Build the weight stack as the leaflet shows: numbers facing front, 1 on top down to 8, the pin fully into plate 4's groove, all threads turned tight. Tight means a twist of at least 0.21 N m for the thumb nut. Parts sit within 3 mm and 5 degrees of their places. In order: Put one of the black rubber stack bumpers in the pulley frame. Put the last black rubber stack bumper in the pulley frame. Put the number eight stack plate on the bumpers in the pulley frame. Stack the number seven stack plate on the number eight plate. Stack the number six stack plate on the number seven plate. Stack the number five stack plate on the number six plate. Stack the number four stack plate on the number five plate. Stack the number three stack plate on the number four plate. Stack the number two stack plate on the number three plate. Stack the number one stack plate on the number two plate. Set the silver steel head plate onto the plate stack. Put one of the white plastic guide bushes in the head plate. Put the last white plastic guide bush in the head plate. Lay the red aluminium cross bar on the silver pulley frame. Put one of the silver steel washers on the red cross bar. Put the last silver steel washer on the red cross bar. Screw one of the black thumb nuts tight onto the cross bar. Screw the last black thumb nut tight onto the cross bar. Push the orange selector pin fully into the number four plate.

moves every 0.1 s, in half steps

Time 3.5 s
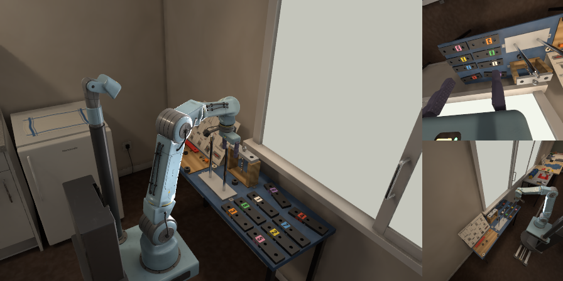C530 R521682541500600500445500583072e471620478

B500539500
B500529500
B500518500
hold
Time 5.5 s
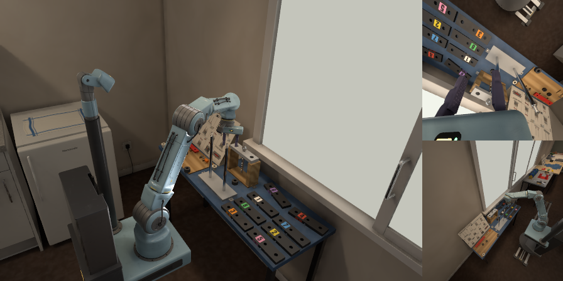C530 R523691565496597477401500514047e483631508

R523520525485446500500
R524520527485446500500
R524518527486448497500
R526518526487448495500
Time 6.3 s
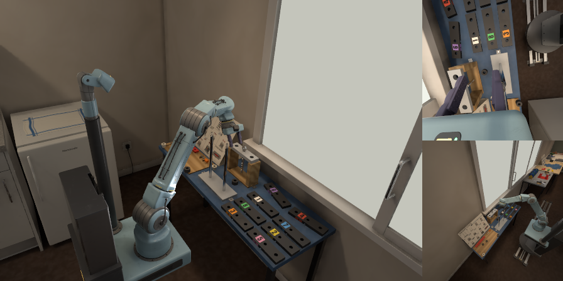C530 R533699576525590464418500443047e488639522

R522518532489448489500
R521518535491448489500
R521516535493448488500
R521518535495446487500
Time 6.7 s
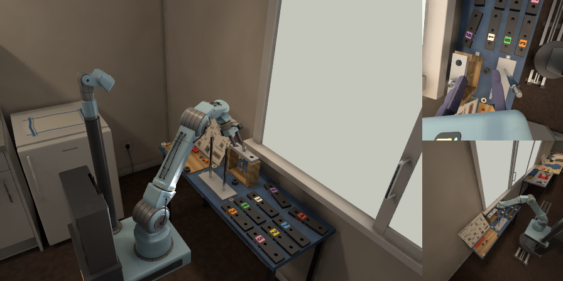C530 R538703584547584473450500413047e487641524

R520518537495448487500
R520518537496448486500
R520522537498448486500e511500489
R519534535500450485500e518504490
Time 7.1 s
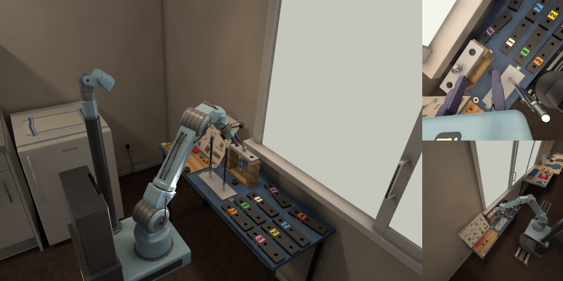C530 R543708593562578492488500401047e488641523

R518554532501454487500
R509580522501468491500
R504602509500484496500
R502610504
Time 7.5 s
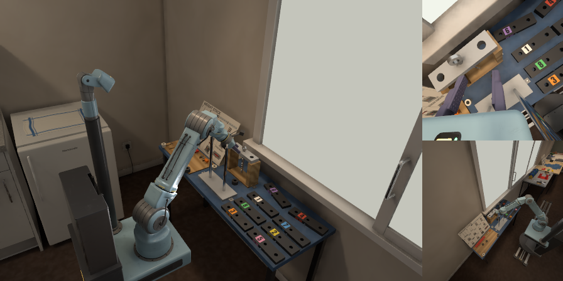C530 R545724598568573508512500401047e493645526

R500612500
R499608498e529550538
R499608498
R502608499
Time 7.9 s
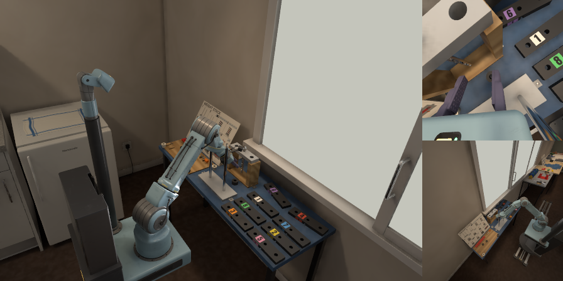C530 R545748597568573508512500401047e498656534

R498600501
R499582498
R500554500
R500528500
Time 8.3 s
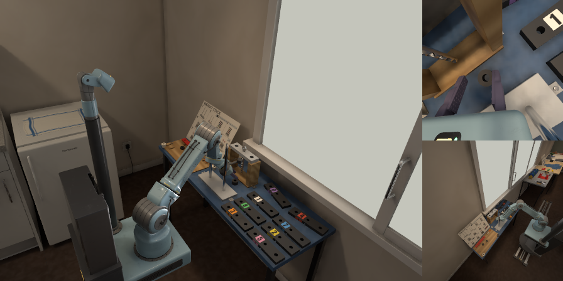C530 R545765598568573508512500401047e501666541

hold
hold
hold
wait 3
R502498499
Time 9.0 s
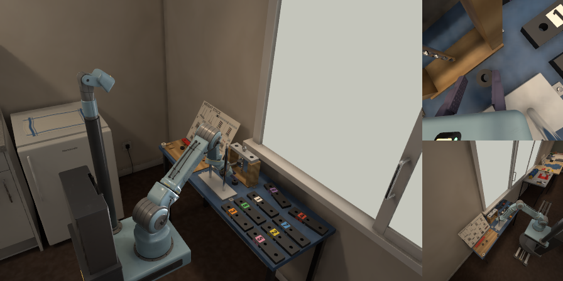C530 R545767598568573508512500401047e501667542

hold
hold
hold
R501518497
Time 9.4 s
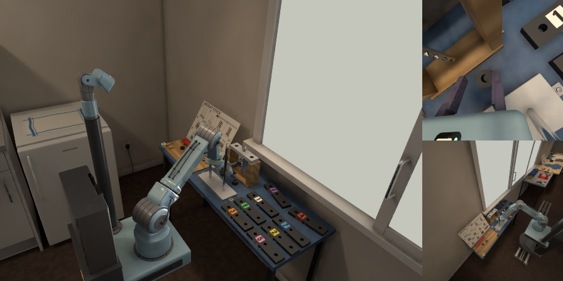C530 R545767597568573508512500401047e501667542

R502534495500502500500
R501540497e513528510
R500534500500500500492
R500522504
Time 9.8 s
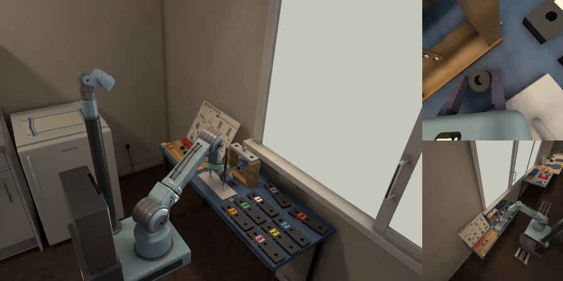C530 R546775597568573508511500401041e504672544

R499508507
R500500504
hold
hold
R500500500500500500491
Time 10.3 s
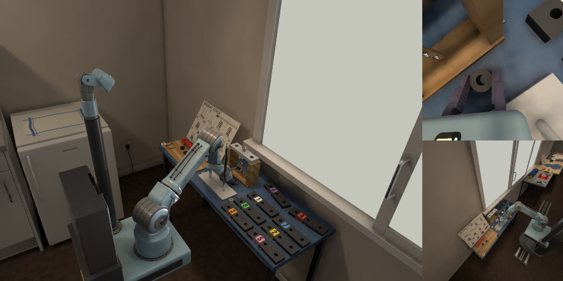C530 R546775598568573508511500401039e503673545

hold
hold
hold
R500500500500500500491
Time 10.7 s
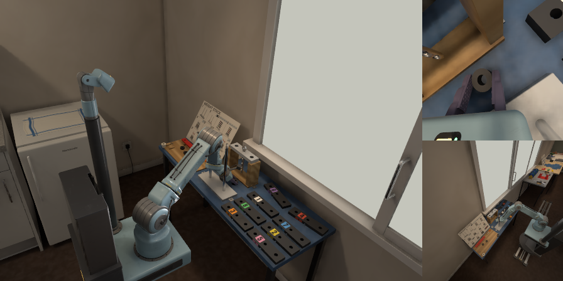C530 R546775598568573508511500401034e503673545

hold
hold
R500500500500500500505
hold
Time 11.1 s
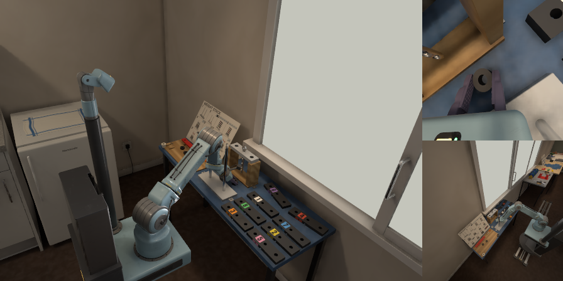C530 R546775598568573508511500401032e503673545

hold
hold
hold
R500478500
R501454502
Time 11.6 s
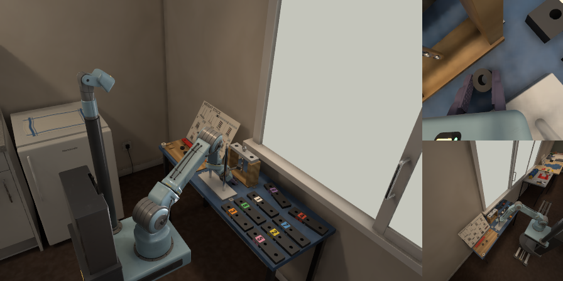C530 R546775598568573508512500401033e503672544

R500426500
R500412500
R500398500
R500398500e485444459
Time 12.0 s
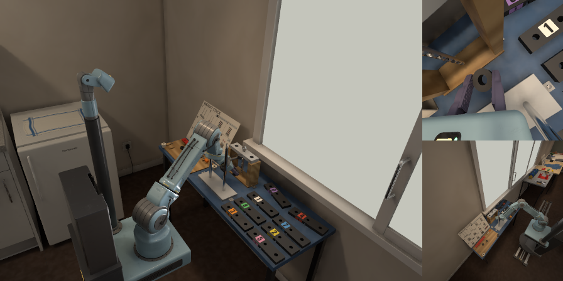C530 R545758598568573508512500401033e499660538

R501396502
R501396502
R501398502
R500398500
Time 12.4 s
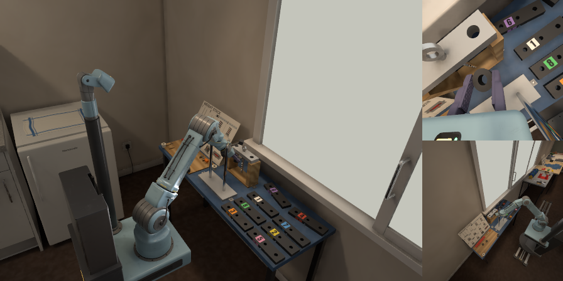C530 R545732598568573508512500401033e495649529

R500398500
R500396500
R499398498
R493400494500502500500e482470468
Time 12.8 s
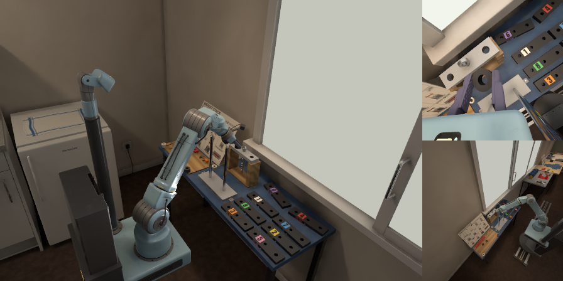C530 R545710598568573508512500401033e489641522

R472412479
R450430462500502500500
R431450449500504500500
R425470440500506500500
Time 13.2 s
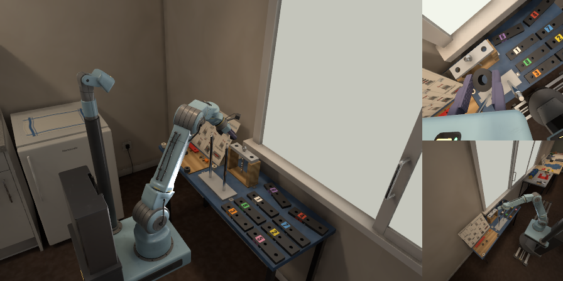C530 R537695592568573507511500401033e481631512

R424484438498506501500
R430490441
R446494453500504500500
R463498468
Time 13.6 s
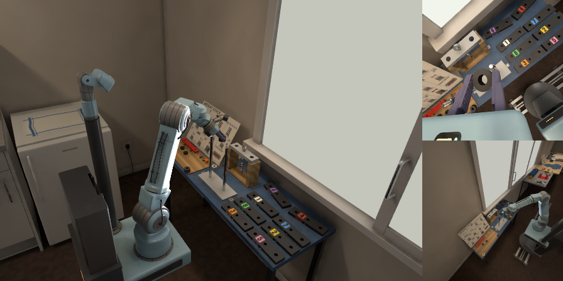C530 R521691578568573505507500400033e470624502

R480502482
hold
hold
hold
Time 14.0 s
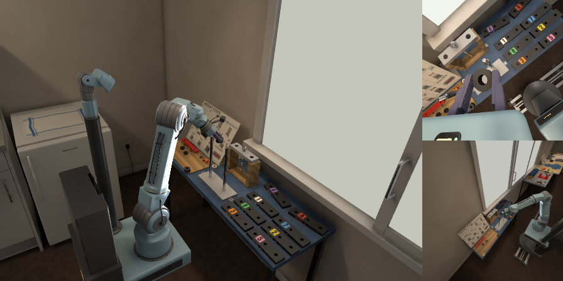C530 R518692576568573504506500400033e468623500

R504500500
R523502503
R543504504
R547510504
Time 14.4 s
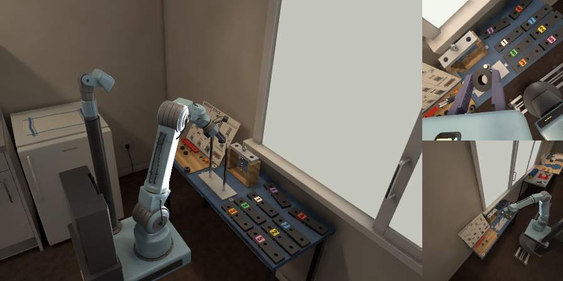C530 R523692576568573504506500400033e470624501

R538516504
R520524502500500500500
R509530501
R500530500
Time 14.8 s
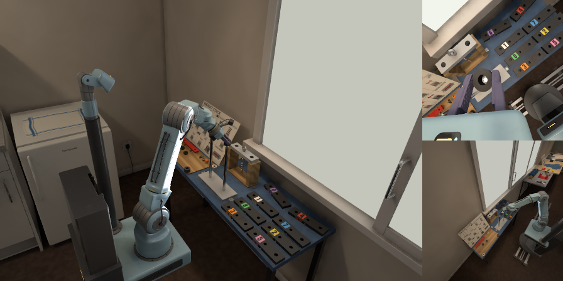C530 R529697577568573504506500400033e474626504

R498532501
R498538501
R500548500
R502576504
